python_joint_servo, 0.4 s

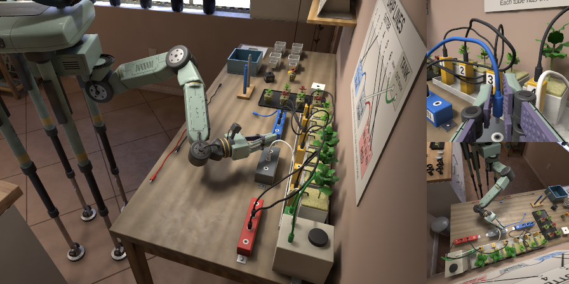R joints 9 113 121 91 147 101 -121, 839 -337 105, 96 27 -3, 27 -96 2, 11. Torso joints 584. Base. Camera 610 -1104 724, 4 78 -63, 100 -6 -1
arm.servo_j([0.159, 1.966, 2.117, 1.593, 2.563, 1.755, -2.115])
arm.gripper.move(0.011)
torso.move(0.584)
base.move(0.000, 0.000, 0.000)

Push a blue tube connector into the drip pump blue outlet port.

arm.servo_j([0.165, 1.944, 2.129, 1.590, 2.577, 1.761, -2.130])
arm.gripper.move(0.000)
